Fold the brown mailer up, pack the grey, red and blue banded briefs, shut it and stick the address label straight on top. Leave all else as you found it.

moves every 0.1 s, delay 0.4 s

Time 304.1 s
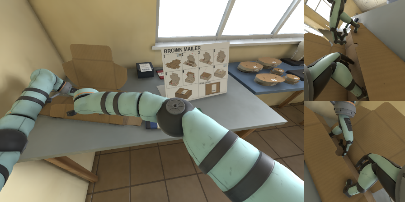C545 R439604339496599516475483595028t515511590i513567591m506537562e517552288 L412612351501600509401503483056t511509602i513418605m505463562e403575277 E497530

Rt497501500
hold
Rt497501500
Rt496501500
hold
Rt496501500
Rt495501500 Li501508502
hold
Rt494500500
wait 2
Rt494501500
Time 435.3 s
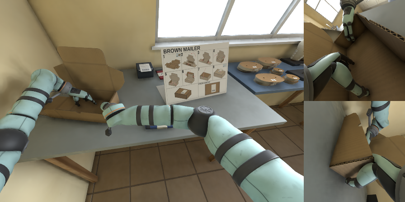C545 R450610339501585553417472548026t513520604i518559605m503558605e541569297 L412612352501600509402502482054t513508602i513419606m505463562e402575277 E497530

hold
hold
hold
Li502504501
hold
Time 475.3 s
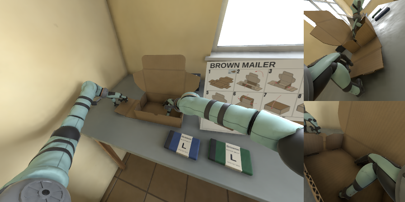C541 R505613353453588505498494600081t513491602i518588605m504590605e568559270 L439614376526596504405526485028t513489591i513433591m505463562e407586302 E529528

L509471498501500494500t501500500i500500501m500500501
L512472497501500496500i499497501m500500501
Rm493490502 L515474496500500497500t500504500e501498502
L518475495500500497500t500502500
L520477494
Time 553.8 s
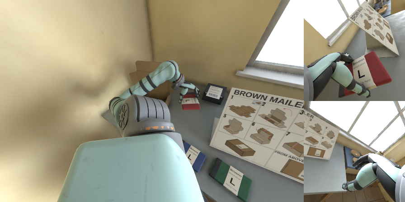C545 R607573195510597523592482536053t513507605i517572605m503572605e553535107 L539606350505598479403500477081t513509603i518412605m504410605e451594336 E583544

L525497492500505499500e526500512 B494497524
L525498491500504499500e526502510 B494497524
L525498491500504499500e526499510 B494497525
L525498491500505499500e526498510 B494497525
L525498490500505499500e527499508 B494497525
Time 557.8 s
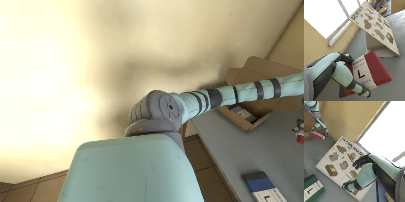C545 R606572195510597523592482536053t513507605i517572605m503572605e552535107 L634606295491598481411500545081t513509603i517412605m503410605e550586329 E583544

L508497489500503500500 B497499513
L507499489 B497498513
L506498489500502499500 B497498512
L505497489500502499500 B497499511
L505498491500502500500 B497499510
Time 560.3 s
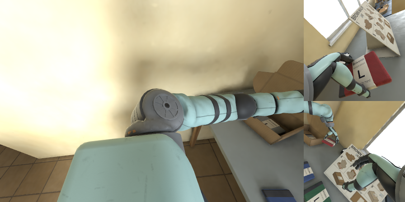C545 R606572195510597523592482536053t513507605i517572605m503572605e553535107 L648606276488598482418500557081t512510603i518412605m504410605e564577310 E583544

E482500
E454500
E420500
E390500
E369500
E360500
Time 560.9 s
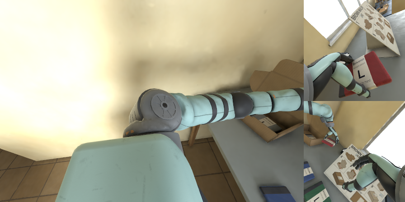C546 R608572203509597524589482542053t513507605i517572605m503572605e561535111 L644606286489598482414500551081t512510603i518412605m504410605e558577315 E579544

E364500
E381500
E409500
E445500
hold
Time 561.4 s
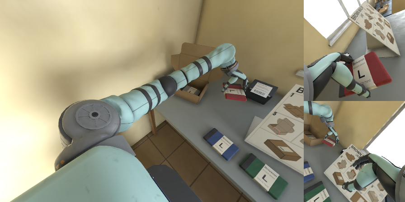C550 R604571267494597524549482585053t513507605i517572605m503572605e618533165 L586604356502598479400500493081t512510603i518412605m504410605e499575331 E544544

hold
hold
hold
hold
hold
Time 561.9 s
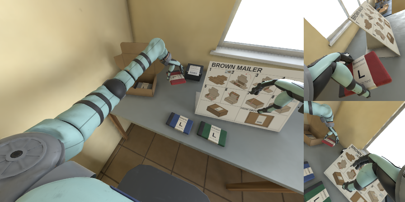C551 R581570302485597520513482598053t513507605i517572605m503572605e633533213 L530603378509598481410500456081t512510603i518412605m504410605e460575321 E522544

L476498495501489501500
L454498491502479502500
L445498489502476501500
L444498489501475501500
L446499494501474502500
L448501500501473503500
L449503507501472504500e469502489
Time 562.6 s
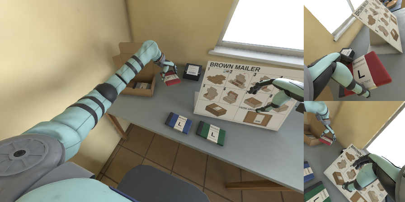C551 R580570303484597520512482598053t513507605i517572605m503572605e632533214 L520603376511598485419500442081t512510603i518412605m504410605e446581319 E521544

L450504514501472504500t500487502m499508501e478501491
L454506521501473504500
L459509527501474503500
L471515535501478502500
L484517539500483501500
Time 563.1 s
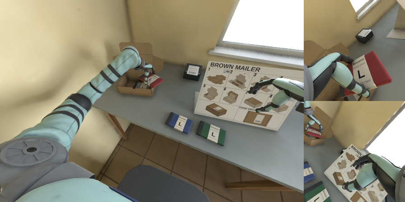C551 R580570303485597520512482598053t513507605i517572605m503572605e633533214 L491604375512599494457500410081t512510603i518412605m504410605e422585312 E521544

L493511525500491501500
L497503508501497501500
hold
hold
hold
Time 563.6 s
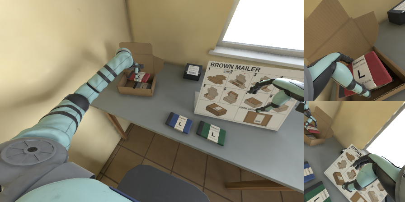C551 R581570303485597520512482598053t513507605i517572605m503572605e633533214 L473611392510600499499499400081t513510603i518412605m503410605e422584313 E521544

hold
L501513500501499500500
L502527501501498500500
L501531501500498500500
L500530500500498500500
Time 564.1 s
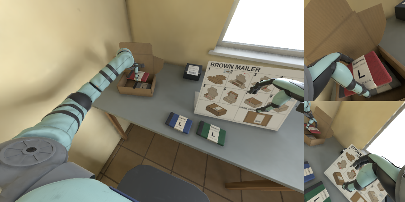C551 R581570303485597520512482598053t513507605i517572605m503572605e633533214 L472612394509600500502500400081t513510603i518412605m503410605e423584313 E521544

L500525500
L500519499t498487502m501508502
L500516499
L499515499
L499509499
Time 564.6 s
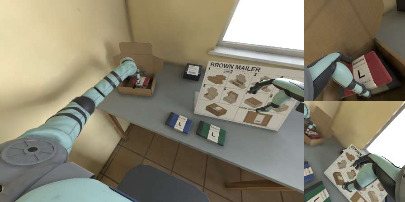C551 R580570303485597520512482598053t513507605i517572605m503572605e633533214 L472626395509600500505500400081t513510603i518412605m503410605e426589311 E521544

hold
hold
hold
hold
hold
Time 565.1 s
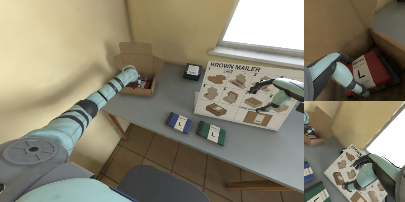C551 R580570303485597520512482598053t513507605i517572605m503572605e633533214 L472635395509600500505500400081t512510603i518412605m504410606e427592310 E521544

L500497498
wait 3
Lt499475502i500519503m500513500
Lt500462500i499528503m500518500
Lt499468501i499523503m500515500
Lt499475502i500517503m500512501
Lt499488502i500508502m500506501
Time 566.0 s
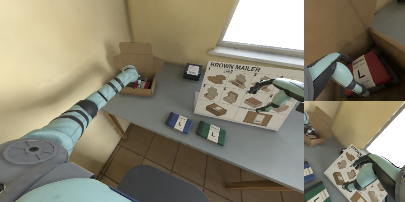C551 R580570303485597520512482598053t513507605i517572605m503572605e633533214 L473635395509600501505500400081t512510603i518412605m504410606e427592310 E521544

Lt500501500i500501500m500500501
Lt500501500i499500500m500499500
Lt500501500i500499500m500499499
Lt501498501i500501501
Lt501499500i500501500
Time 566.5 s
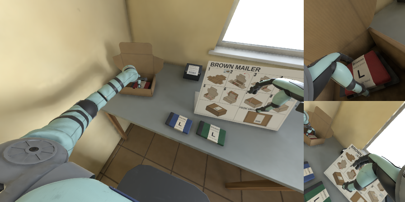C551 R580570303485597520512482598053t513507605i517572605m503572605e633533214 L473635395509600501505500400081t512509603i518413605m504410605e427592310 E521544

Lt501502499i500498499m500496498
Lt500501500i500497499m500496498
Lt500503498i500494496m500493496
Li500496497m500497498
Li500498498m500501500
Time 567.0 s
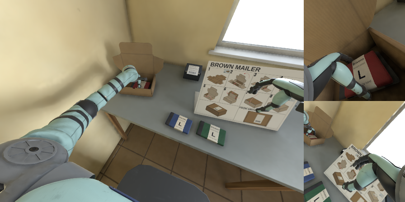C551 R580570303485597520512482598053t513507605i517572605m503572605e633533214 L473635395509600501505500400081t513514602i518411604m504408604e427592310 E521544

Li500498498
Lt500500499i500498498
hold
Li500497498
hold
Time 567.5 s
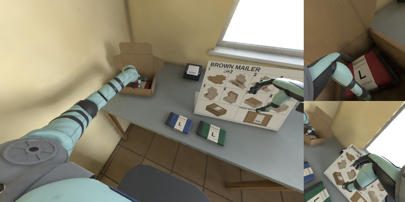C551 R580570303485597520512482598053t513507605i517572605m503572605e633533214 L473635395509600501505500400081t513516600i518408603m503404601e427592310 E521544

hold
L499476499t500500501
L500453497t500501500i500495497m500499500
L503449489500503500500i500496497
L508456480499505500500t500501499i500495497
L515469468499508499500t500503498i500494496m500497498e489495498
L521481458500511499500t500501499i501495497m500499499
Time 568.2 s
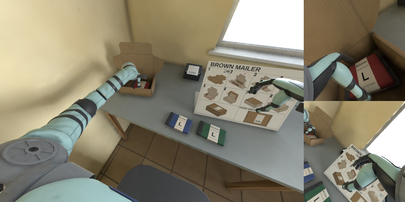C551 R580570303485597520512482598053t513507605i517572605m503572605e633533214 L473628395509600501505500400081t513516600i517409603m503405602e426591310 E521544

L523488453499512499500t499504498i501490494m500495497
L526492453499511499500t500501499i501494496m500499499
L530496456499510499500t498505497i500493494m500495496
L534501458498509499500t500501500i500498498m500500499
L536503459498508499500t501506496i500494494m500495496
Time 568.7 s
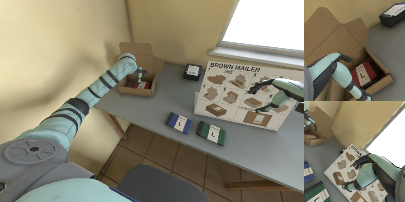C551 R581570303485597520512482598053t513507605i517572605m503572605e633533214 L482611377510599500489501401081t513519599i518404601m503402600e419589309 E521544

L536503459499508499500t501502498i500498498m500498499
L535503459499508499500t501505495i500495495m500494496
L535503460499507499500t500502498i500497498m500497498
L536503460499507499500t500504496i500495496m500495496
L536504460499508499500t500503497i500496497
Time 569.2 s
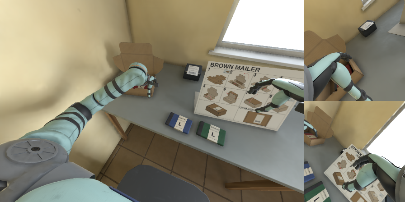C551 R581570303485597520512482598053t513507605i517572605m503572605e633533214 L499611357511599497474500403081t513524596i518397596m503397597e422593307 E521544

L534507461499508499500t500504497i500496497m500496497
L533512463500507499500i500498498
L532521466500506499500
L528526471499505499500
L516517483t500500499
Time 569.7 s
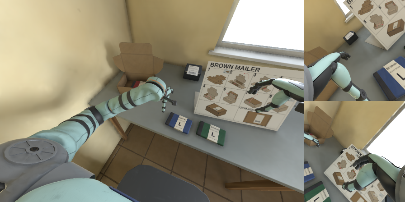C551 R581570303485597520512482598053t513507605i517572605m503572605e633533214 L519614335512599495461500408081t513529591i518392591m503391592e435599307 E521544

hold
hold
hold
hold
hold
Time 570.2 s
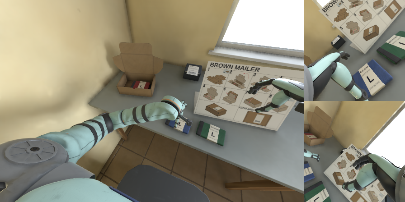C551 R580570303485597520512482598053t513507605i517572605m503572605e633533215 L533624321512599493453500411081t513531589i518390590m503389591e446606302 E521544

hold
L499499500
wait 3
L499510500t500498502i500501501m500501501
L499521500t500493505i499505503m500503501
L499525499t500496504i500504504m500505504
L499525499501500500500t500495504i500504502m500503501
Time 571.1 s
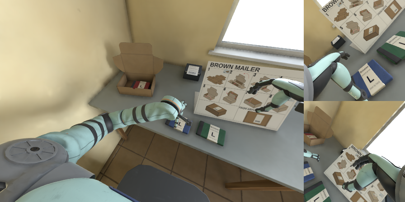C551 R581570303485597520512482598053t513507605i517572605m503572605e633533215 L533624322512599493453500411081t513531589i518390590m503389591e446606302 E521544

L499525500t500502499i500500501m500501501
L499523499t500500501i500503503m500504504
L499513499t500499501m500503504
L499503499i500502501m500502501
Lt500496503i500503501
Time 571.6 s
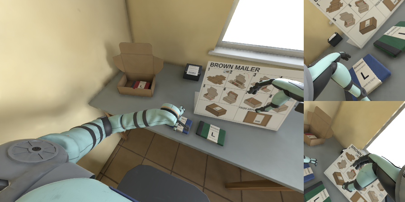C551 R581570303485597520512482598053t513507605i517572605m503572605e633533215 L533637322512599494453500412081t513526594i518395593m503394593e444608299 E521544

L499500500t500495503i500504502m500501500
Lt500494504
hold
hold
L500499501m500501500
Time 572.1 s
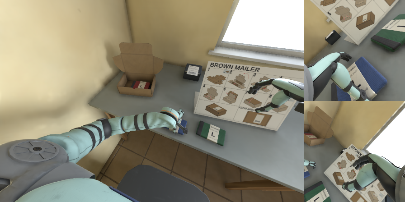C551 R581570303485597520512482598053t513507605i517572605m503572605e633533215 L533642322512599493453500412081t513527593i518398596m503396596e443610298 E521544

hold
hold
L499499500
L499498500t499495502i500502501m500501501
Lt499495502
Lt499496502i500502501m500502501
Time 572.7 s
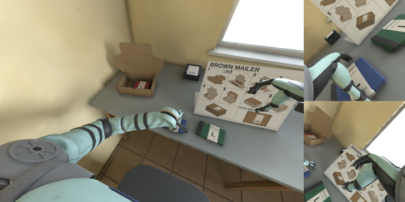C551 R581570303485597520512482598053t513507605i517572605m503572605e633533215 L534642322512599493453500412081t513525595i518401598m503398596e443610298 E521544

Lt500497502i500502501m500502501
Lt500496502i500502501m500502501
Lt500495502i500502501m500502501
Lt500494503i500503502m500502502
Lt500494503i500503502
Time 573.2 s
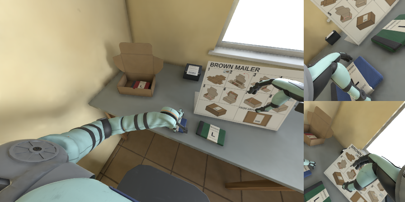C551 R581570303485597520512482598053t513507605i517572605m503572605e633533215 L533641322512599494453500412081t513521597i518403599m503399597e443610298 E521544

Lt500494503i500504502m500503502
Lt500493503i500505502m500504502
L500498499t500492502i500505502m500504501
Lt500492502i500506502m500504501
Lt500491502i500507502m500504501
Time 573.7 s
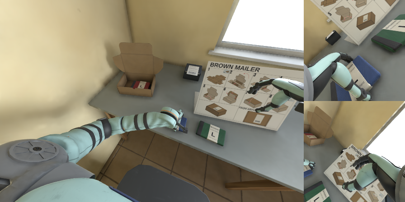C551 R581570303485597520512482598053t513507605i517572605m503572605e633533215 L533641322512599494453500411081t513515600i517407601m503402600e443610298 E521544

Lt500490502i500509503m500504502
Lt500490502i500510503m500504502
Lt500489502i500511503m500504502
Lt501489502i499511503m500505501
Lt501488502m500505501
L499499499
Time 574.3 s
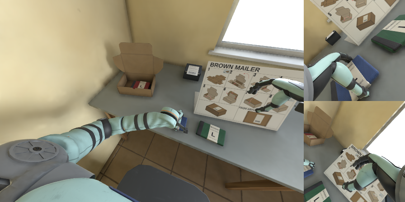C551 R581570303485597520512482598053t513507605i517572605m503572605e633533215 L534641322512599494453500411081t513508602i518410602m504408602e443610298 E521544

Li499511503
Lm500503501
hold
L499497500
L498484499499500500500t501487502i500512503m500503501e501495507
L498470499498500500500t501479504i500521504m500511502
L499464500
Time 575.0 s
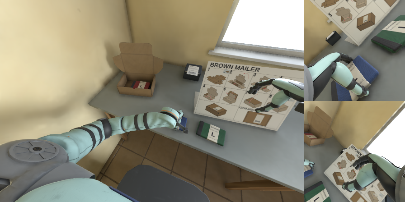C551 R581570303485597520512482598053t513507605i517572605m503572605e633533215 L534641322512599494453501412081t513507603i517411604m504410603e443610298 E521544

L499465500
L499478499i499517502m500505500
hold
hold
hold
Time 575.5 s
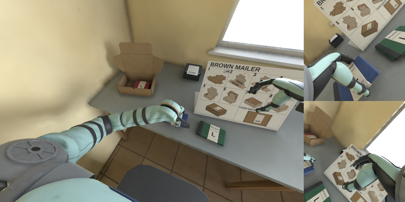C551 R580570303485597520512482598053t513507605i517572605m503572605e633533214 L533629322512599493453499412081t513509604i518414605m504416605e444607301 E521544

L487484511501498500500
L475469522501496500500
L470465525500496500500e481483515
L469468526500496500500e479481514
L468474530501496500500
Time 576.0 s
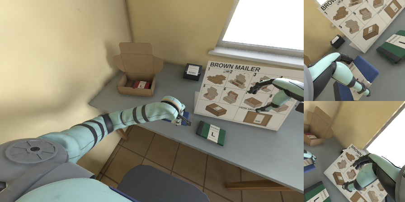C551 R580570303485597520512482598053t513507605i517572605m503572605e633533214 L533625322512599492454499411081t513508604i517414604m504416605e446606302 E521544

L467481534501496500500
L466489536500496500500
L466494537500496500500
L466496538500496500500
L466497538501496500500
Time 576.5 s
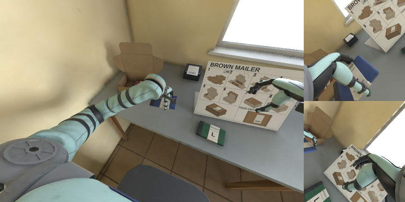C551 R581570303485597520512482598053t513507605i517572605m503572605e633533214 L516609338513599495461500408081t513508604i517414604m504415605e435598308 E521544

L467496538501496500500
L467496538501496501500
L467497538501496501500
L469498538500496500500e497495502
L472503540
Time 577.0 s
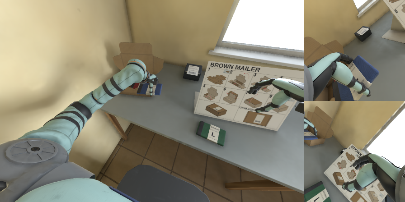C551 R581570303485597520512482598053t513507605i517572605m503572605e633533214 L497607359514599496468500405081t513508604i517414604m504415605e422592308 E521544

L477508543
L481511544
L485512541502501500500
L491507524
L497502506501500501500
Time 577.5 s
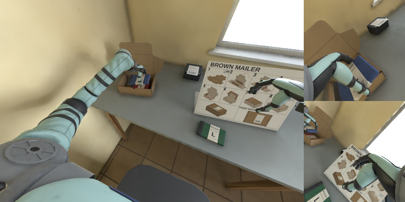C551 R581570303485597520512482598053t513507605i517572605m503572605e633533214 L480608381514599495473499404081t513508604i517414604m504415605e419588309 E521544

hold
hold
hold
hold
L501498499
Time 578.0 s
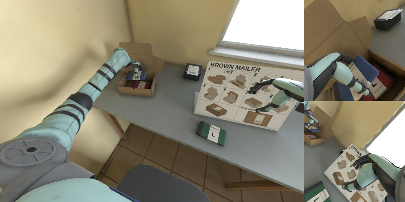C551 R580570303485597520512482598053t513507605i517572605m503572605e633533214 L475612395514599496472500404081t513508604i517414604m504416605e424585313 E521544

L502498499
hold
hold
hold
L499510498
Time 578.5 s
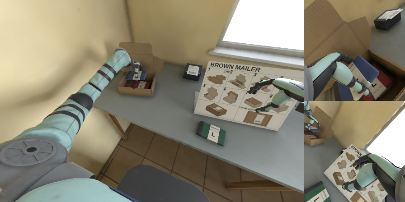C551 R581570303485597520512482598053t513507605i517572605m503572605e633533214 L475612395513599496472500404081t513508604i517414604m504416605e424585313 E521544

L499522498500499500500
L500526498
L500525498
L500520498
L500515498
L500513499
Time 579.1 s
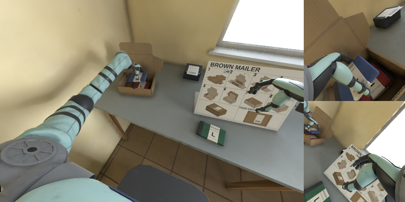C551 R581570303485597520512482598053t513507605i517572605m503572605e633533214 L475617395513599496472500404081t513508604i517414604m504415605e425587312 E521544

L499512499
L499506499t501477503i500518502m499504500
L500501499
hold
hold
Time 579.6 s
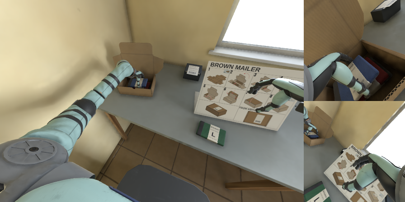C551 R580570303485597520512482598053t513507605i517572605m503572605e633533214 L475629395513599496473500404081t513508604i517414604m504416605e426591310 E521544

hold
hold
L499497499
hold
hold
hold
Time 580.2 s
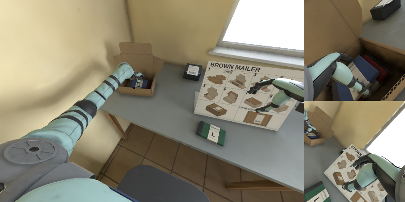C551 R581570303485597520512482598053t513507605i517572605m503572605e633533214 L475631395513599496473500404080t513508604i518414604m503415604e427592310 E521544

Lt501465502i500524502m500508500
Lt501460501i500528502m500510501
Lt500480503i500514502m500505500
Lt500501500i499500500m500499500
Lt500502500i499499500
Lt500502499i500499500m500498500
Lt500501500i500499500m500498500
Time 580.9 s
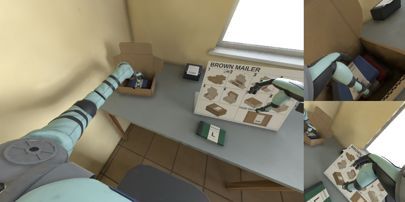C551 R580570303485597520512482598053t513507605i517572605m503572605e633533214 L475631395513599496473500404079t513507604i518415604m503416604e426592310 E521544

Lt500501500i500498500m500497500
Lt500504498i500495498m500494499
Lm500495500
Lt500501499i500499500m500498500
Li500500499
Lt500502499i500496497m500497498
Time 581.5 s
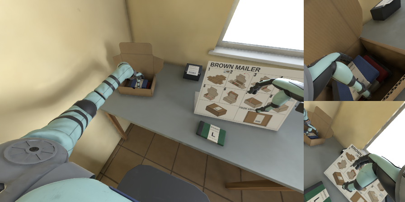C551 R580570303485597520512482598053t513507605i517572605m503572605e633533214 L475631395513599496473500404081t513511603i518410604m503412604e426592310 E521544

hold
Li500497499
hold
hold
Li500501500
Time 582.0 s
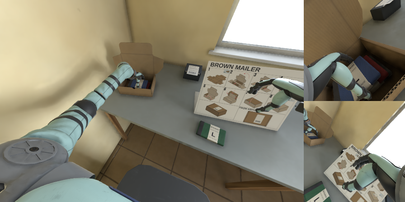C551 R581570303485597520512482598053t513507605i517572605m503572605e633533214 L475631395513599496473500404081t513513602i518408602m503408604e426592310 E521544

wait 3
L502480495500499499500
L504463489501498497500
L507461480501497495500
L509468475501496494500
L506481483
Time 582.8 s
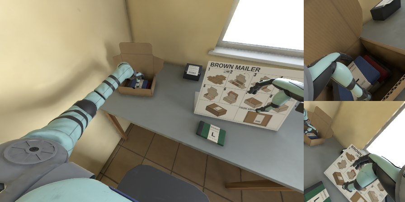C551 R581570303485597520512482598053t513507605i517572605m503572605e633533214 L475631395513599496473500404081t513516600i518406601m503405602e426592310 E521544

L501493493
L500498499499500499500
hold
hold
Li500501500
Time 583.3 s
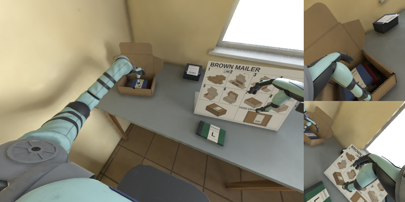C551 R581570303485597520512482598053t513507605i517572605m503572605e633533214 L479615387520598499478504403081t513516600i518406601m503405602e420591308 E521544

Lt500498501i500502502m500502501
Lt500496502i500504503m500504502
Lt500495503i500505503m500505503
hold
hold
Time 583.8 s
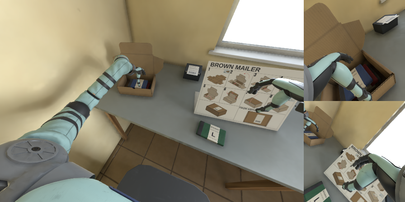C551 R581570303485597520512482598053t513507605i517572605m503572605e633533214 L479615386521598498478503403081t513516600i518406601m503405602e420591307 E521544

hold
hold
L502499490500499499500t500498501i500502501m500503500
L505500482500498497500t500495501
L506500480500498496500i500504501m500505500
L507500480500498496500t500491502i500506501
